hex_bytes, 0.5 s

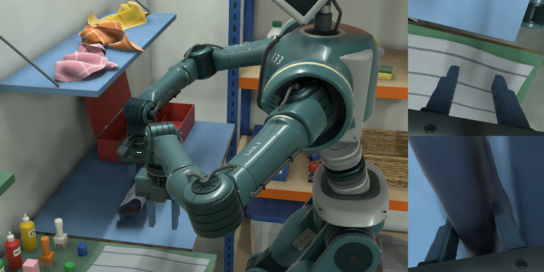R -160 742 1289, -1 100 0, -98 0 19, 38. L -89 707 1062, -1 100 0, 98 1 -18, 41. Base. Camera 799, 0 42 91, 100 0 0

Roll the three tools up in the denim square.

5EC6296988337FA80EB30800800800800800800A15800800800
